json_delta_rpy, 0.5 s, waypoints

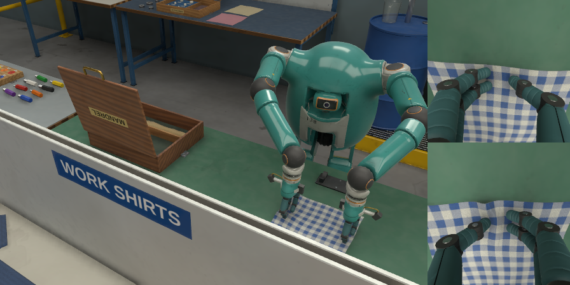R 599 -20 6, -1 -1 -100, -99 14 1, 23, tips 0 -21 146, 12 19 147, -12 19 147. L 630 187 6, -1 1 -100, 99 -15 -1, 25, tips 0 24 145, 12 -20 147, -12 -17 146. Base. Camera 1637 168 983, -76 -34 -56, -40 92 -2

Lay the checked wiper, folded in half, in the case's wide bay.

{"right": {"position": {"x": 0.7, "y": -0.3, "z": -3.4}, "rotation": {"roll": -0.1, "pitch": 0.0, "yaw": 0.0}, "grip": 0.04, "thumb": {"thumb_x": 0.0, "thumb_y": 9.6, "thumb_z": -0.8}, "index": {"index_x": 0.0, "index_y": -10.4, "index_z": -0.7}, "middle": {"middle_x": 0.0, "middle_y": -10.2, "middle_z": -0.7}}, "left": {"position": {"x": -0.1, "y": 0.0, "z": -3.3}, "rotation": {"roll": -0.1, "pitch": 0.3, "yaw": -0.1}, "grip": 0.13, "thumb": {"thumb_x": 0.0, "thumb_y": 0.9, "thumb_z": 0.1}, "index": {"index_x": 0.0, "index_y": 8.2, "index_z": -1.0}, "middle": {"middle_x": 0.0, "middle_y": 9.1, "middle_z": 0.0}}, "base": {"forward": -0.1, "left": -0.1, "turn_left": 0.0}}
